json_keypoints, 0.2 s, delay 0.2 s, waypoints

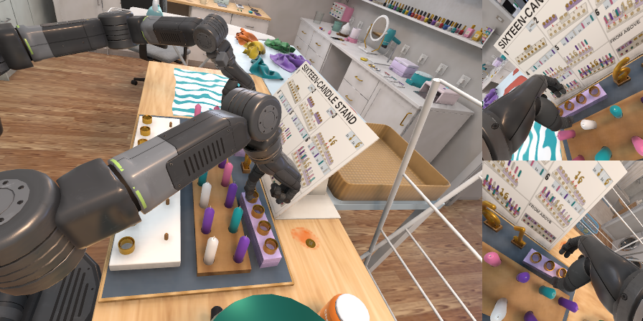R 690 -149 112, -10 -1 -100, 99 8 -10, 53, tips 15 13 124, 24 81 125, 6 81 125, -10 40 66, -21 39 60. L 681 195 125, -1 0 -100, -100 -3 1, 53, tips 15 -13 124, 24 -81 126, 6 -81 125, -10 -40 66, -21 -39 59. Base. Camera 492 -510 508, 26 74 -62, 96 -17 20
{"right": {"points": [702.1, -148.2, 231.2, 654.0, -151.8, 115.4, 726.9, -146.1, 108.2], "thumb": [15.0, 12.7, 124.4], "index": [23.7, 81.1, 125.0], "middle": [6.4, 81.4, 125.4], "ring": [-9.7, 40.2, 65.8], "little": [-21.1, 39.4, 59.5]}, "left": {"points": [682.3, 194.8, 244.5, 644.6, 194.2, 124.9, 717.5, 196.0, 124.2], "thumb": [14.8, -13.1, 124.3], "index": [23.7, -80.8, 125.6], "middle": [5.8, -81.2, 125.4], "ring": [-10.1, -40.3, 65.9], "little": [-21.2, -39.4, 59.4]}, "base": [0.0, 0.0, 0.000]}

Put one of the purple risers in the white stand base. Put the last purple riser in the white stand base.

{"right": {"points": [703.6, -148.8, 230.2, 656.0, -152.7, 114.0, 729.6, -147.3, 107.3], "thumb": [15.2, 13.2, 124.3], "index": [23.7, 81.7, 125.5], "middle": [6.8, 81.3, 125.3], "ring": [-10.2, 40.2, 65.6], "little": [-20.9, 39.4, 59.5]}, "left": {"points": [700.9, 193.3, 233.1, 664.0, 193.5, 113.2, 737.2, 193.5, 113.1], "thumb": [14.3, -12.5, 124.3], "index": [23.8, -80.0, 125.6], "middle": [5.8, -81.2, 125.3], "ring": [-10.2, -40.3, 65.7], "little": [-20.9, -39.5, 59.5]}, "base": [0.0, 0.1, -0.001]}
